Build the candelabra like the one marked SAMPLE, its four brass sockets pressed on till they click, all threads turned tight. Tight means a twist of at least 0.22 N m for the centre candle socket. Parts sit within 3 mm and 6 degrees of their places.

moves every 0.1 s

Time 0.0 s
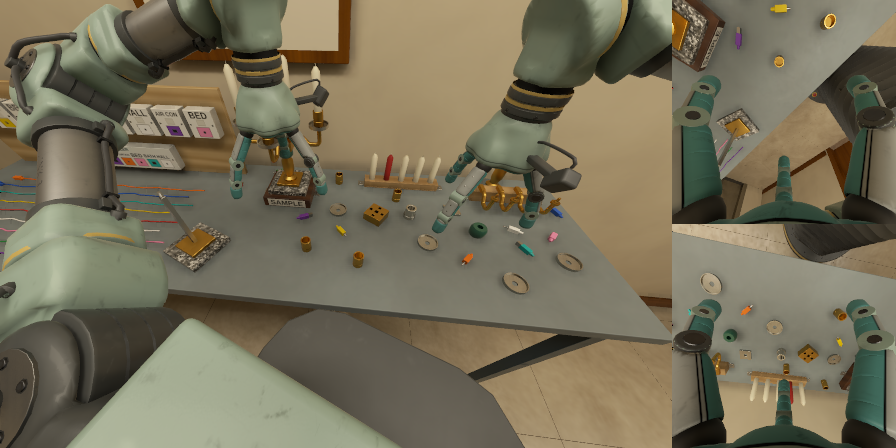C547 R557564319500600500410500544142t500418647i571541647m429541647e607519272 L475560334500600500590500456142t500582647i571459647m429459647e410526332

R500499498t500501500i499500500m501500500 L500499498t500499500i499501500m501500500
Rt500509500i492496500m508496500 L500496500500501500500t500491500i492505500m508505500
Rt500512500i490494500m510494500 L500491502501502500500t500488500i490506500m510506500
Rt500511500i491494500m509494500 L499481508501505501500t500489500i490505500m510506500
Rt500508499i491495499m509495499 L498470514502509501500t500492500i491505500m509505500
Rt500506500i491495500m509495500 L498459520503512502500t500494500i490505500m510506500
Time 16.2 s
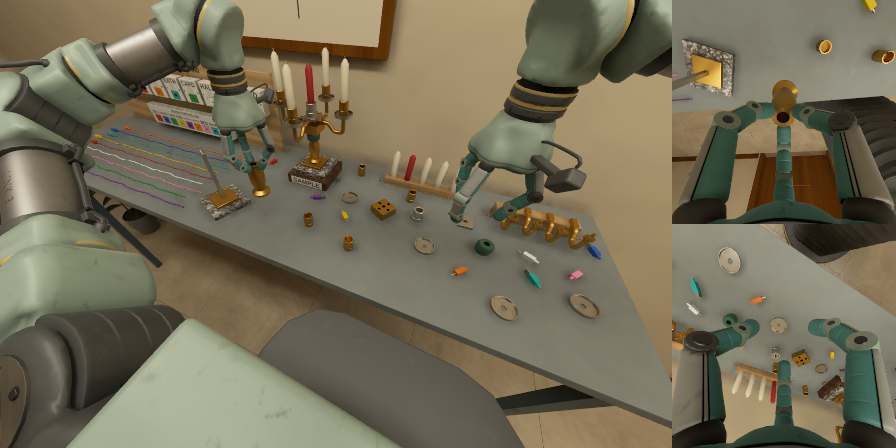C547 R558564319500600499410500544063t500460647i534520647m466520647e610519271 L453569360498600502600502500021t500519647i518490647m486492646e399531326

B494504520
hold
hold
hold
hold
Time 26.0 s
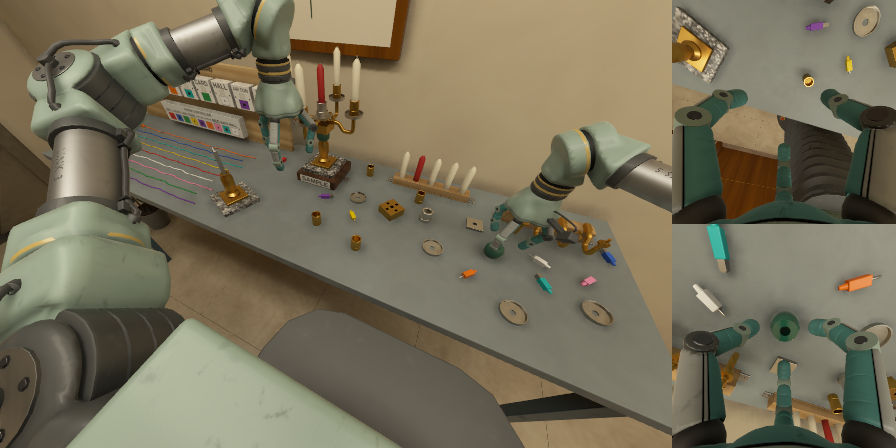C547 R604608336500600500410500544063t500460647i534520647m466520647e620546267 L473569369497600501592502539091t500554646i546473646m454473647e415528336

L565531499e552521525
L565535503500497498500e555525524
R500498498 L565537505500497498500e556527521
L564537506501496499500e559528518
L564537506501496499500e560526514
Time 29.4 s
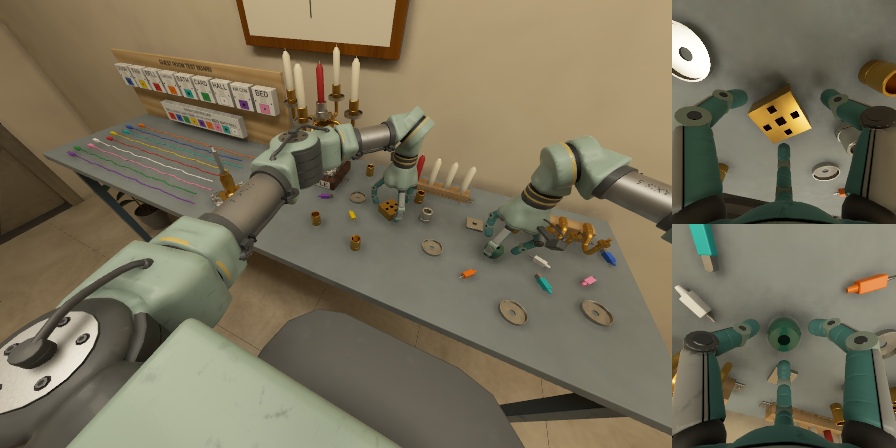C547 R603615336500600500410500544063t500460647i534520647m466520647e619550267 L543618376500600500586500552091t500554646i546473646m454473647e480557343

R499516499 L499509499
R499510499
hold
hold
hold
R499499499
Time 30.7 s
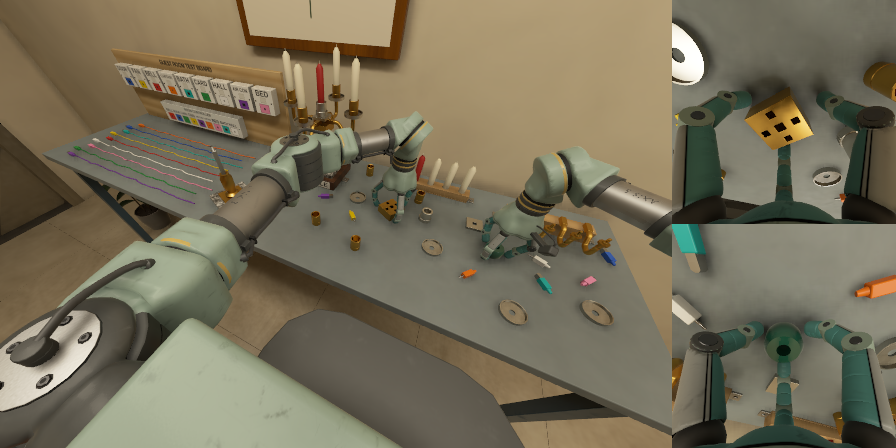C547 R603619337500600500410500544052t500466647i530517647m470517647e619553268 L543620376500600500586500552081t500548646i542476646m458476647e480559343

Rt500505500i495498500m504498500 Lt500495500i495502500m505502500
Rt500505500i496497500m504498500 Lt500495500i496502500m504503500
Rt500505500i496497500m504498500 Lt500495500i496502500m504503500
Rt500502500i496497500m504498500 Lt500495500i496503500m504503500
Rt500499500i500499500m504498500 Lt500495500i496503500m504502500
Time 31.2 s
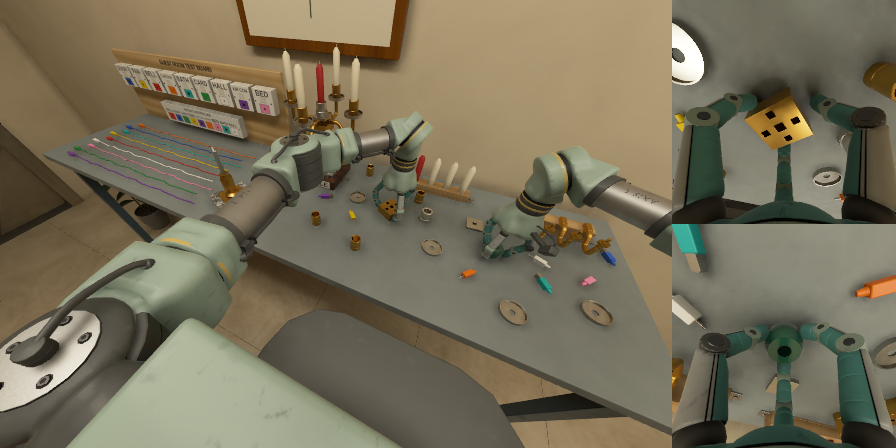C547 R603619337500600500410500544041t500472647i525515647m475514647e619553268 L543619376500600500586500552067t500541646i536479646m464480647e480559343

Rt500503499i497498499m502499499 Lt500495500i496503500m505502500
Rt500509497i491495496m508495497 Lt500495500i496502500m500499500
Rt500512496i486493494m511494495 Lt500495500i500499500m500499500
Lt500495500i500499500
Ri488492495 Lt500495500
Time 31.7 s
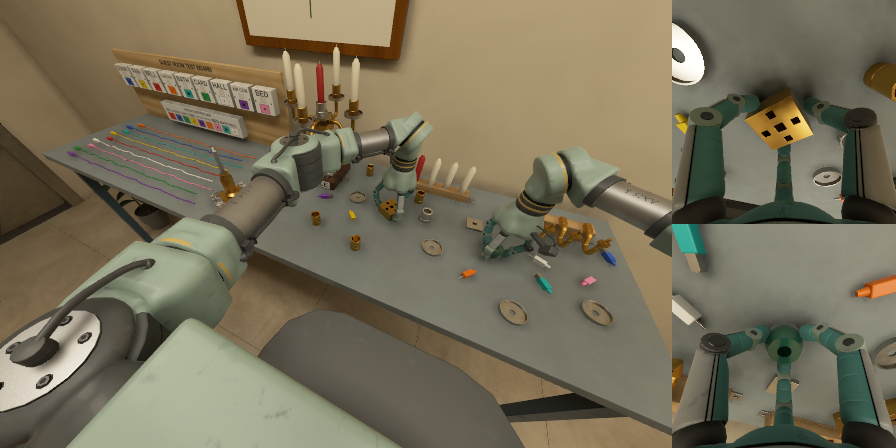C547 R603619336500600500410500544038t500473646i523514646m477513646e619553268 L543619376500600500586500552060t500533646i535480647m464480647e480559343

Rt500509497 Lt500495500
Rm511493496 Lt500495500
Lt500498500
Lt500496499i493504499m507504499
Lt500491496i486508496m514508496
Lt500487495i482511494m519511494
hold
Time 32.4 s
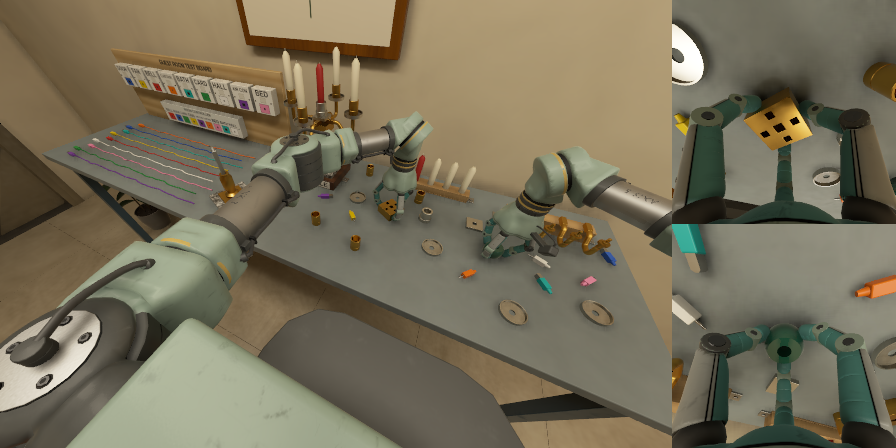C547 R603619336500600500410500544038t500473646i524514646m477513646e619553267 L543620376500600500586500552053t500527646i533483646m466482646e480559342

R499497499 L498497498i483508495m517508495
R499494499 L499494498
R496489498500499500500 L497488498i483507495
R490482497500497500500 L493479497
R479475494500494500500 L485468496500501500500
R464470491500490500500 L474457494t500493497i482506495m518507495
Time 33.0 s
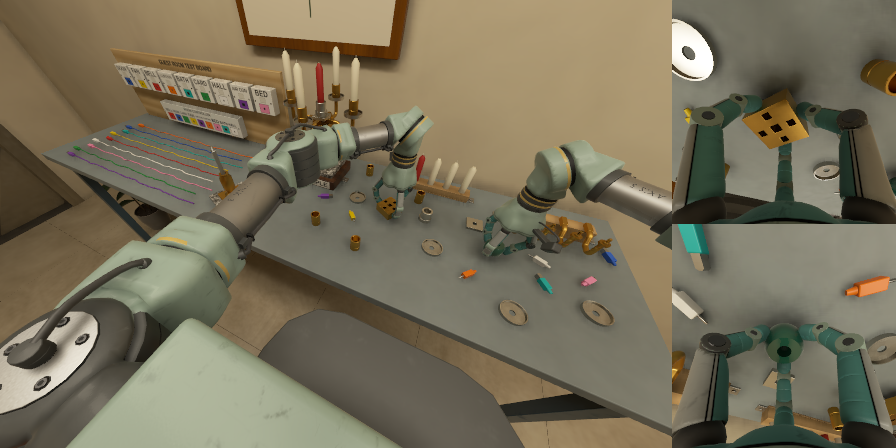C547 R600615336500600500409500542038t500473646i524514646m477513646e619551267 L541615375500600500586500552051t500524645i533483646m466482646e477556343

R451467489500487500500 L464451493500502500500m518506495
R442466487500484500500t500511496i486492494m512492494 L456447492500502500500e458475508
R437466486500483500500t500512496i485491494m514491494 L452447491499503500500e453474505
R436467485500482500500t500513495i483490493m515490493 L450446490499503500500i481506495m519506495
R436467485500482500500m515491493 L451446490
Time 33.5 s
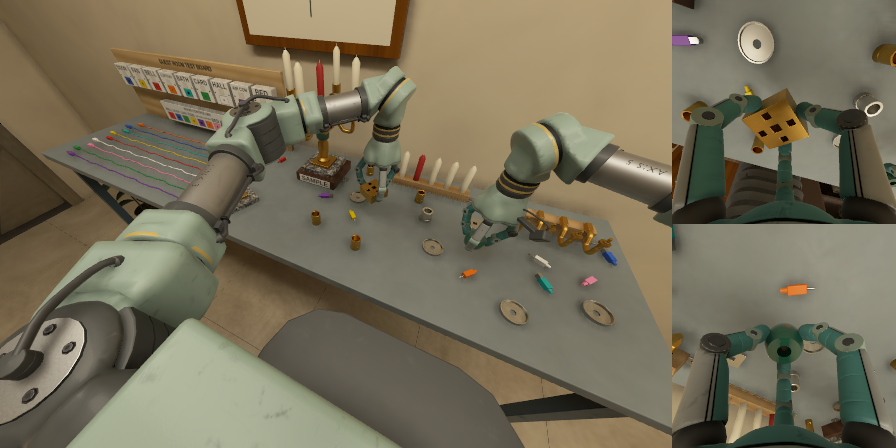C547 R579602332500600500403500522037t500473646i523514646m477513646e616542271 L526596373500600500587500549050t500524645i533482646m466482646e460545346

R439468485500482500500 L451446489500503500500i481505495m519505495
R446472487500484500500 L451446489
R458478489500488500500 L451446489500503501500
R471485492500492500500 L451446490
L452446490499503501500i480505494m520505494
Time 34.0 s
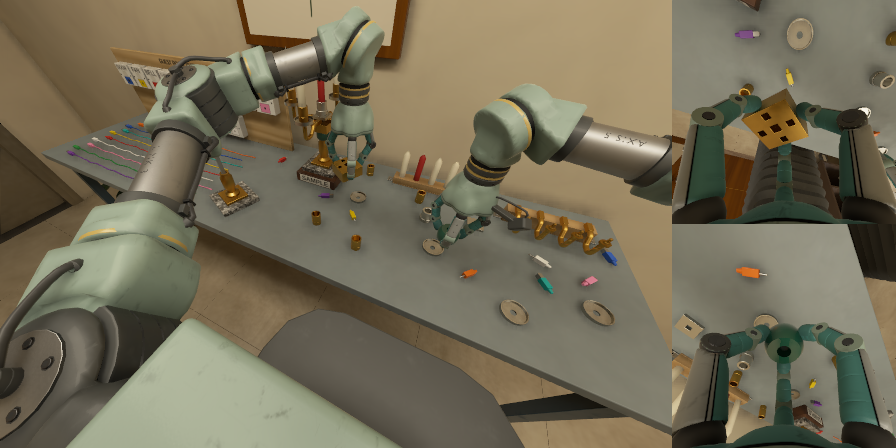C547 R560592327500600501400500503037t500473646i523514646m477513646e609536276 L506576370500600501589499546050t500524645i533482646m466482646e442532344

L452446489t500494498
L452446489500503500500
R500498498 L453447489
L454449490500502501500
L460455491500502501500t500495498m520505494
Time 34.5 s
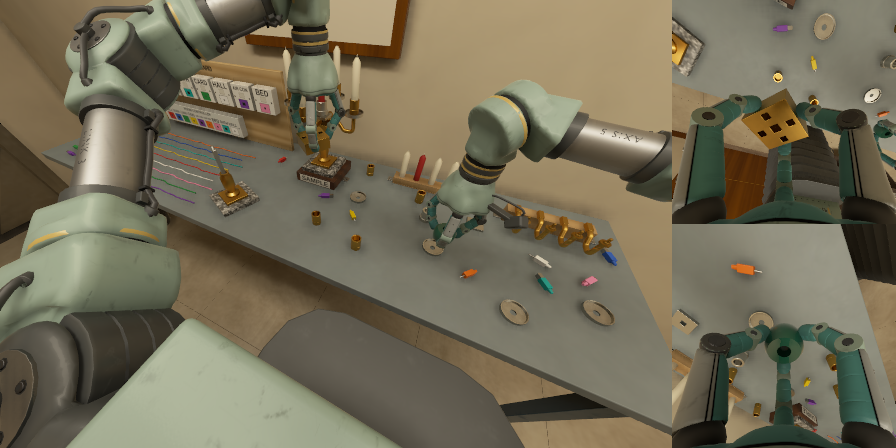C547 R558592327500600500400500501037t500473646i523514646m477513646e608535277 L487556367500600501590499543050t500524645i533482646m467482646e427519337

L469464492
L480475494i481505494m520504494
L490485496
Li481504494
Lt500496498i480504494
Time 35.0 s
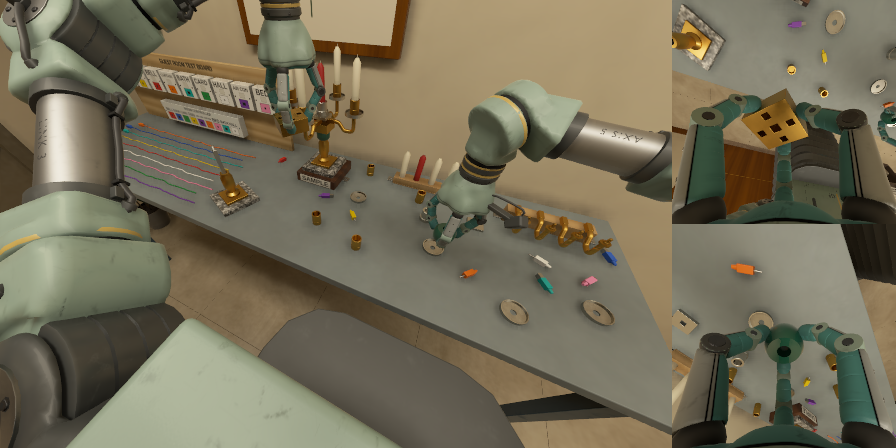C547 R558592327500600500400500501037t500473646i523514646m477513646e608535277 L479547365500600500591500542051t500524645i533482646m467481646e422513332

hold
hold
Lt500496499
hold
R501498497 L502497497t500497499
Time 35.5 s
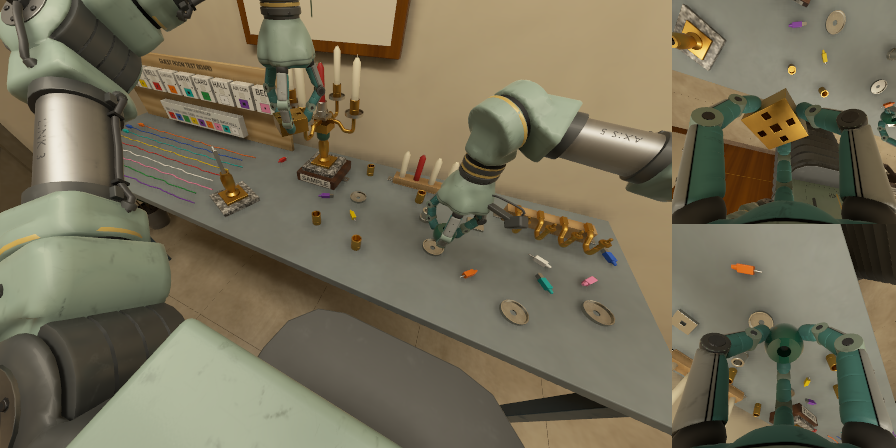C547 R558592327500600500400500501037t500473646i523514646m477513646e608535277 L479546365500600500591500542051t500524645i533482646m467481646e422513332

R502498497
L502497497m520504494
Li479503494
hold
hold
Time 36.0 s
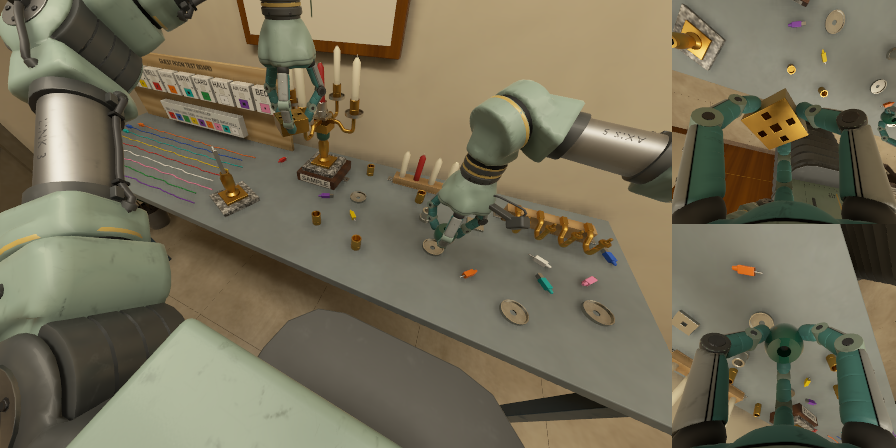C547 R558591327500600500400500501037t500473646i523514646m477513646e608535277 L479546365500600500591500542051t500524645i533481646m467481646e422513332

B500502501
Ri484489493 Lt500498499m520503494 B502508504
B503517509
B505527514
B507537518
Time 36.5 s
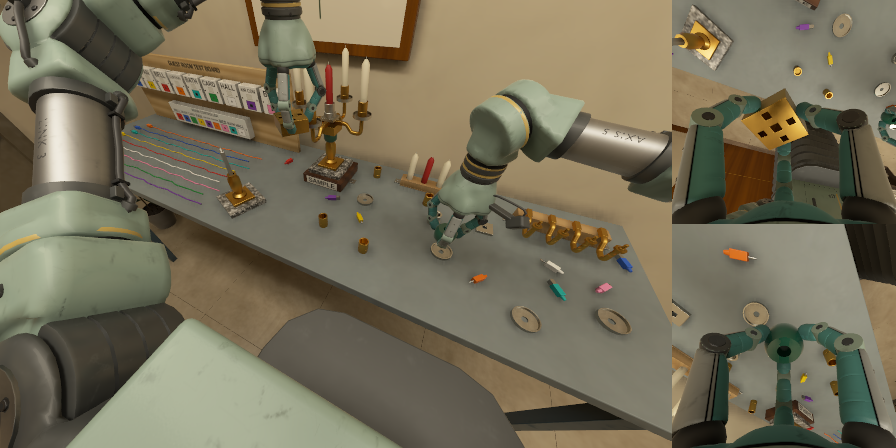C547 R558592327499600501400499501037t500473646i523513647m477513646e606535278 L479546365499600501591500542051t500524645i533481646m466481646e420513333

B508546522
B509552526
B509557529
B510561531
B510564532
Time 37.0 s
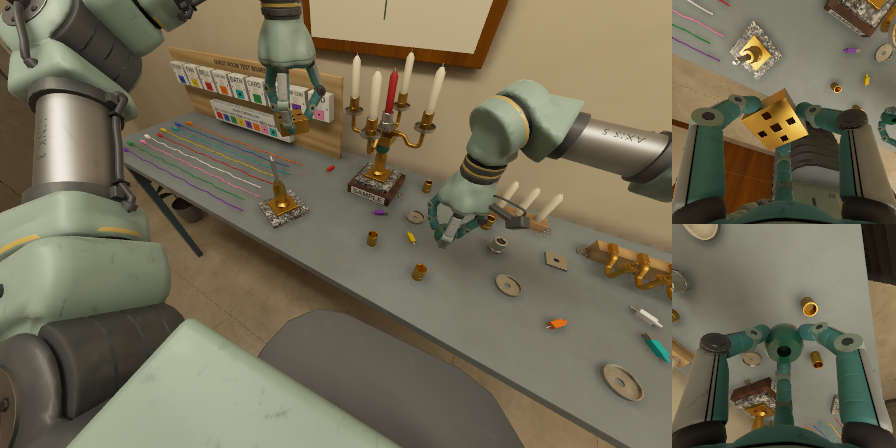C547 R558592327500600500400500501037t500473646i523513647m477513646e608535277 L479547365500600500591500542051t500524645i533481646m466481646e421513332

B511564533
B511564533
Lt500498500 B510562531
B509558529
B509552526
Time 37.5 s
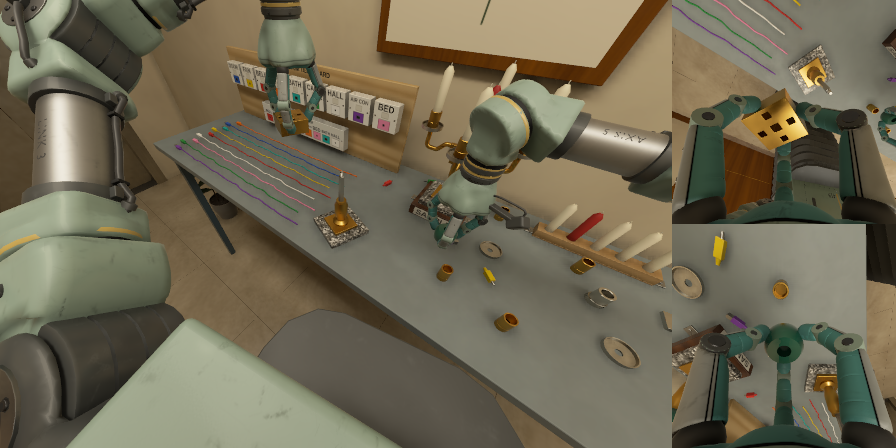C547 R558592326500600500400500501037t500473646i523513647m477513646e609535276 L479547365500600500591500542051t500524645i533481646m466481646e422513331

B508545523
B507537519
B505528514
B503518509
B501508504
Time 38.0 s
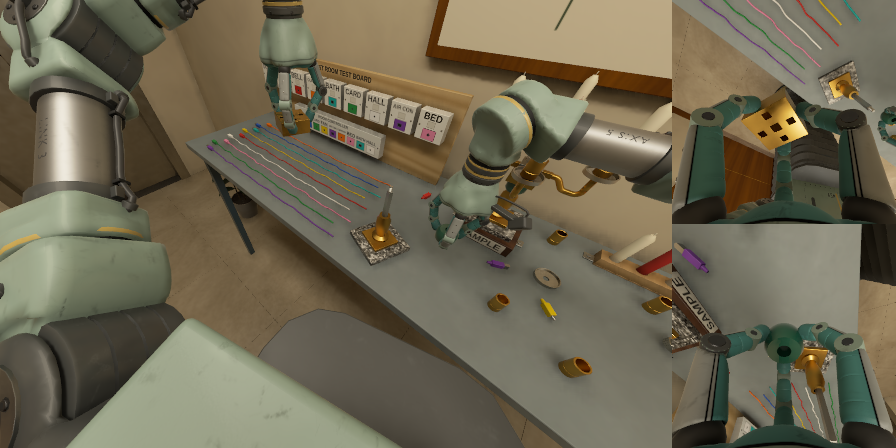C547 R559591326500600500400500501037t500473646i523513647m477513646e610535275 L480547364500600500591500542051t500524645i533481646m467481646e424513331

hold
hold
hold
hold
hold
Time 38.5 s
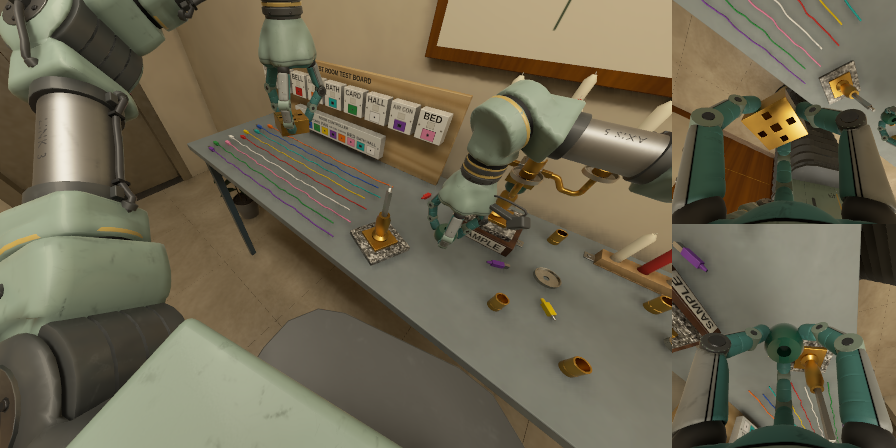C547 R558592327500600501400500501037t500473646i523513647m477513646e608535277 L479546365500600501591500542051t500524645i533481646m466481646e421513333

hold
hold
hold
R498493500 L501496497
R494486503 L500497498
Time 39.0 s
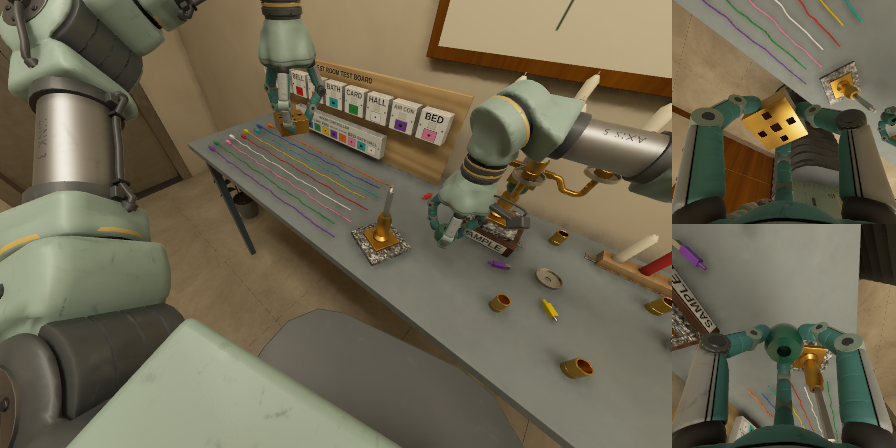C547 R558591327500600500400500501037t500473646i524513647m477513646e608535277 L479546365500600500591500542051t500524645i533481646m466481646e422513332

R486473508t500514495i483490492m514490493
R480462513
R475452516
R473446519
R471445520
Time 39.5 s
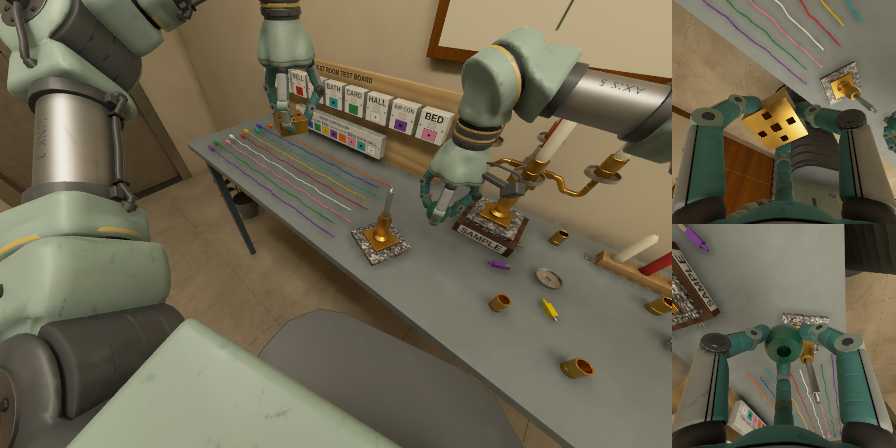C547 R551577332500600500400500501037t500473646i523513646m477512646e599525281 L479547365500600500591500542051t500524645i533481646m466481646e422513332

R468448522
R463459525
R459472528
R458490530
R461503528
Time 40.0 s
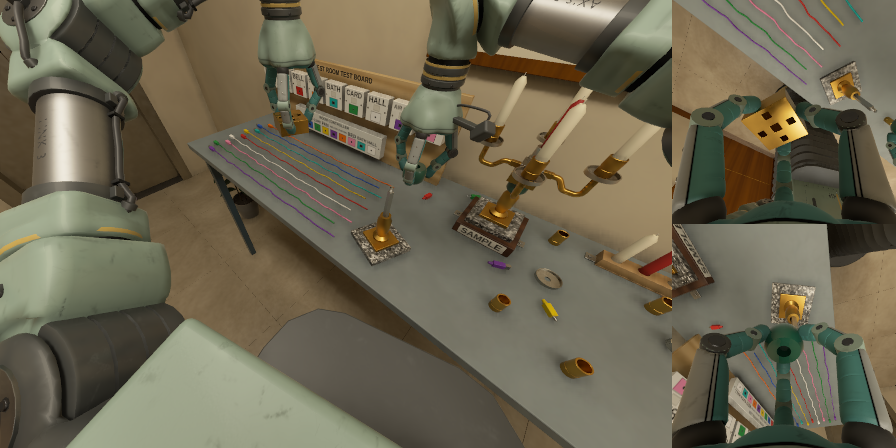C547 R536563343500600500400500501037t500473646i523513646m477512646e578515287 L479547365500600500591500542051t500524645i533481646m466481646e422513332

R469511522
R478512515
R488509507 Lt500499499
R495504502
hold
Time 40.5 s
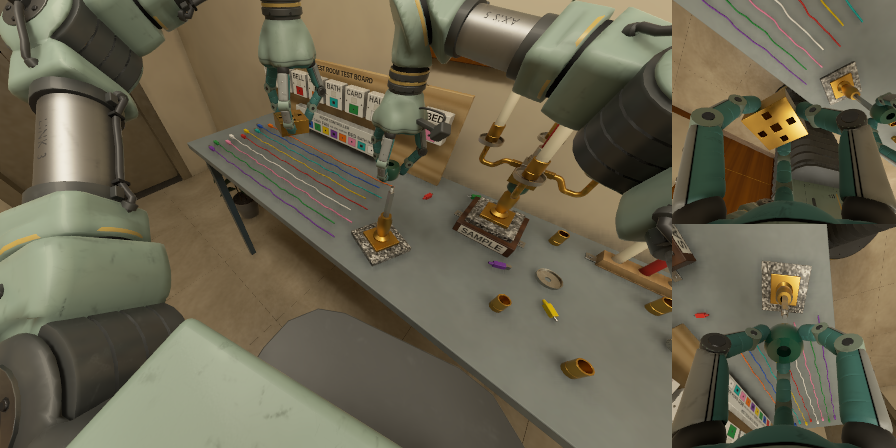C547 R528567350500600500400500501037t500473646i523513646m477512646e567518291 L479547365500600500591500542051t500524645i533481646m466481646e422513332

hold
hold
R501499495
R503500492i485489493m515491493
R506502488
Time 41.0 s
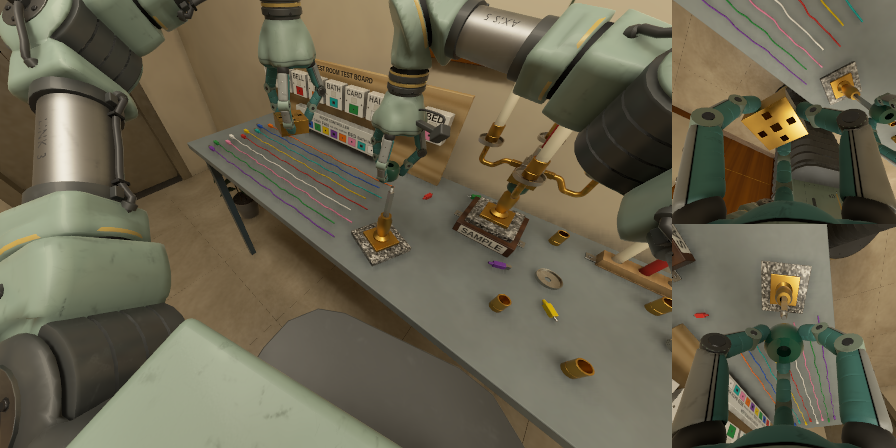C547 R528567349500600501400500501037t500473646i523513646m477513646e567519291 L479547365500600500591500542051t500524645i533481646m466481646e422513332

R508504485499500500500
R508505485
R506507486
R504508491
R502509494 Lt500499500
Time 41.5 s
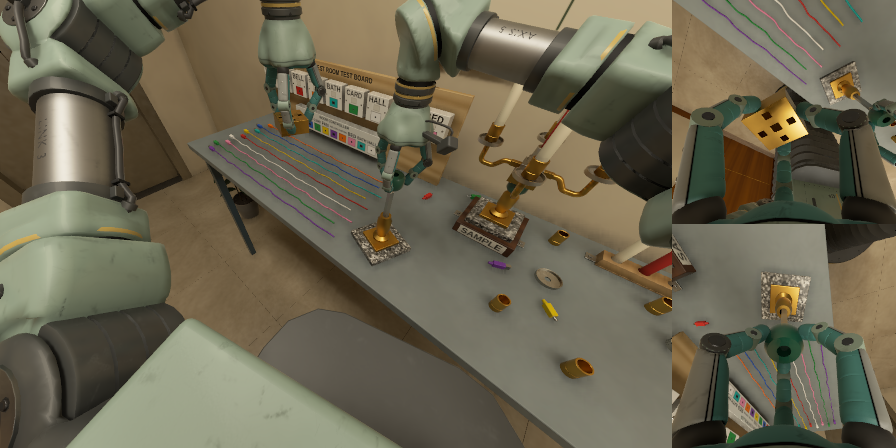C547 R530570345500600500400500501037t500473646i523513646m477513646e573520290 L479547365500600500591500542051t500524645i533481646m466481646e422513332

R501509497
R501508497
R501507498
R501505497
R501503498
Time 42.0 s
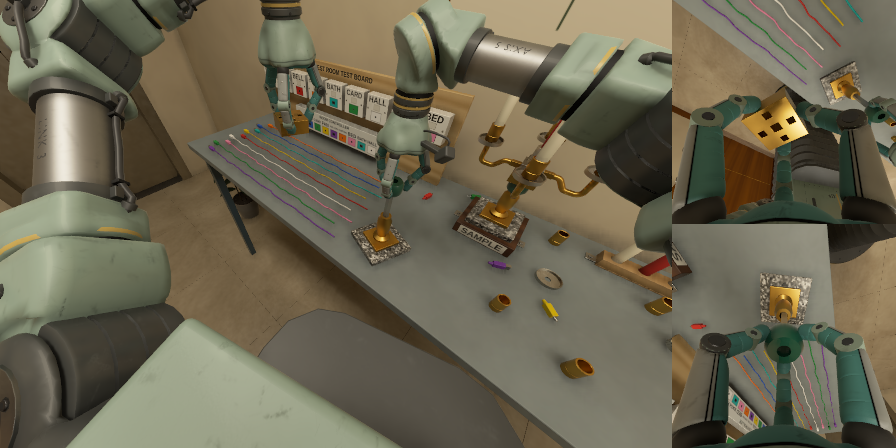C547 R530574345500600499400500501037t500473646i523513646m477513646e575522291 L479547365500600500591500542051t500525645i533481646m466481646e422513332

hold
R500500498
hold
hold
R501503497
R501507497
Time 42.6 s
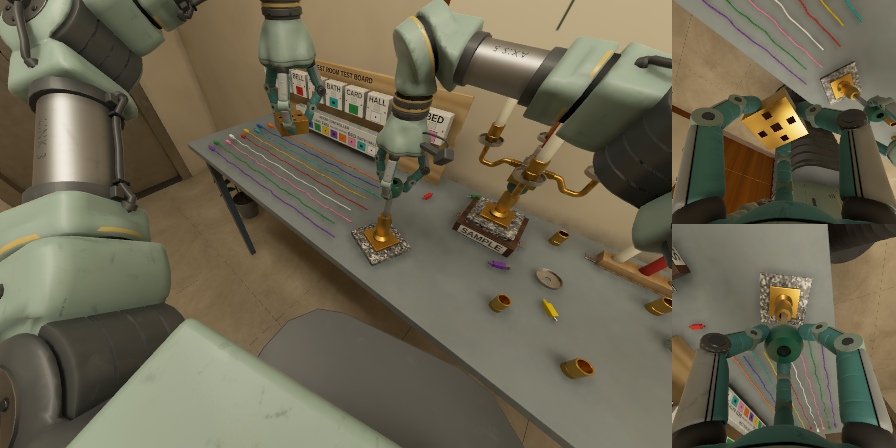C547 R530575345500600499400500501037t500473646i523513646m477513646e575523291 L479547365500600500591500542051t500525645i533481646m466481646e422513332

R501516497
R500525497
R501533498
R501536498
R501533498i484490493
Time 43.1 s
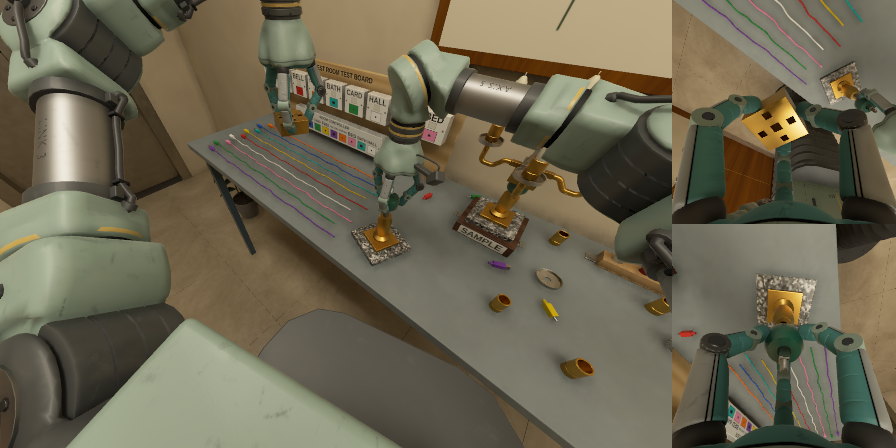C547 R530586345500600499400500501037t500473646i524513646m477513646e577529292 L479547365500600500591500542051t500525645i533481646m466481646e422513332

R500527498
R500519498
R500511497
R501505497
hold
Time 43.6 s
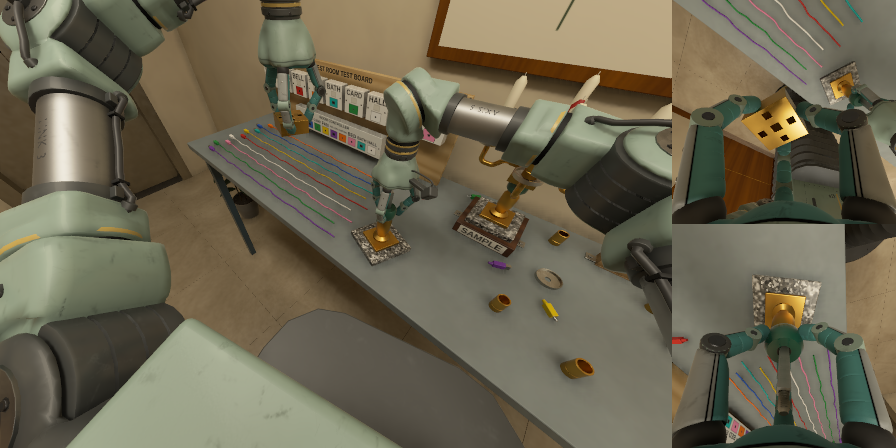C547 R530592345500600500400500501037t500473646i523513646m477513646e578534293 L479547365500600500591500542051t500525645i533481646m466481646e422513332

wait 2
Rt500507498i492495497m507495498
Rt500500501i499500500m501500500
Rt500498500i501501500m499501500
R500500498t500497500i503501500m498501500
Rt500496499i504501500m497502500
Rt500493500i507504500m494504500
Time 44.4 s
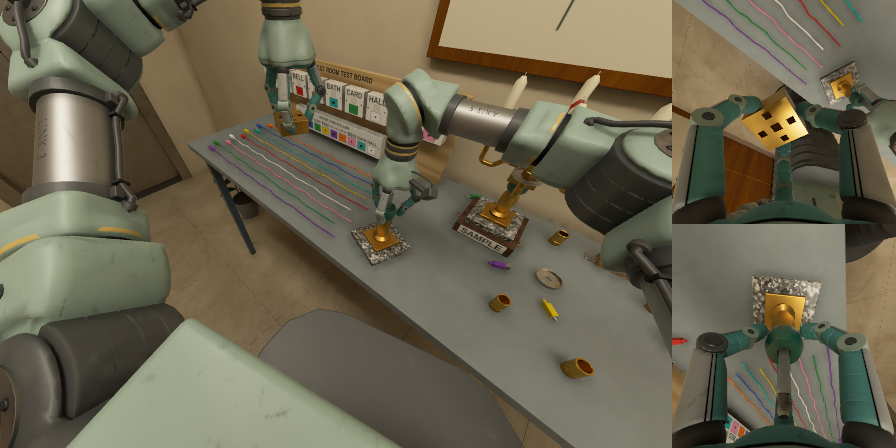C547 R530593345500600499400500501045t500469647i527515647m474515646e578534293 L479547365500600500591500542051t500525645i533481646m466481646e422513332

Rt500490500i509505500m491505500
hold
hold
hold
R501498498
R501497498m500501500
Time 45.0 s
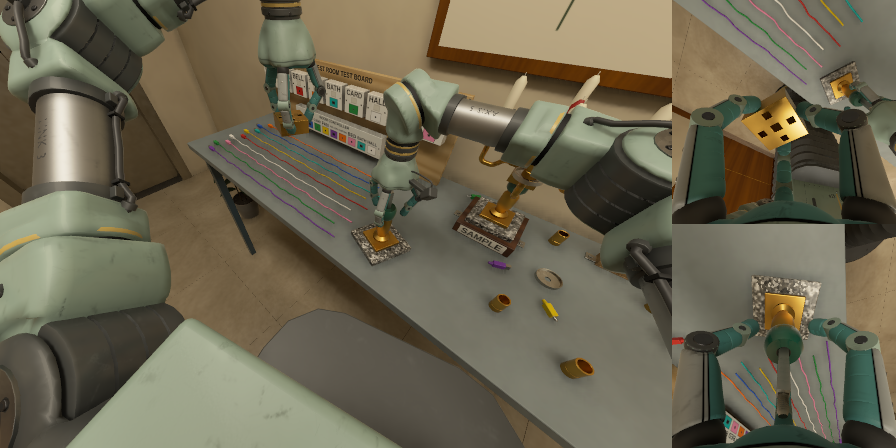C547 R530593345500600499400500501063t500460647i535520647m465519646e578534293 L479547365500600500591500542051t500525645i533481646m466481646e422513332

R501491498
R501483498
R501469498
R500454498
R502443494500498500500 L503497496
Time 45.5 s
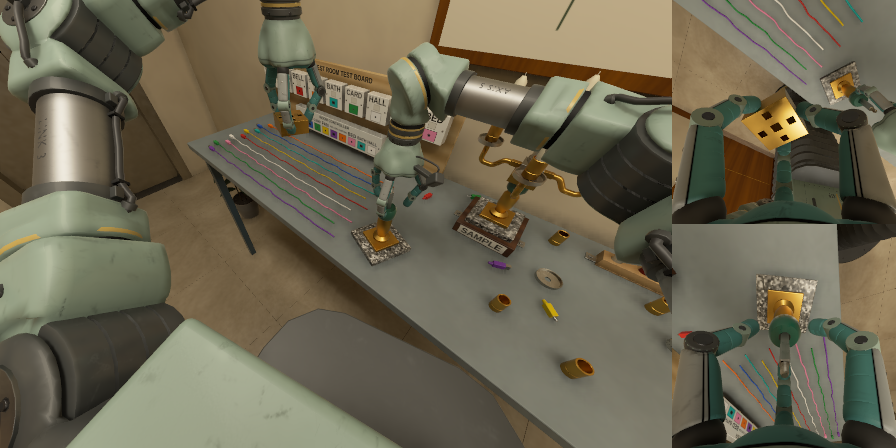C547 R530583345500600499400500501064t500460647i535520647m466520646e577529292 L479547365500600500591500542051t500525645i533481646m466481646e422513332

R504438488500495500500e495463489 L508499494
R509442476501491500500t500509500i492496500m507496500e508466485 L519502488
R515451463501486499500t500512500i489494500m510494500 L534506481
R522463450501481499500t500512500i489494500m510494500 L547509474500500501500
R526474440501478499500t500502499i498499499m502499499 L557512468
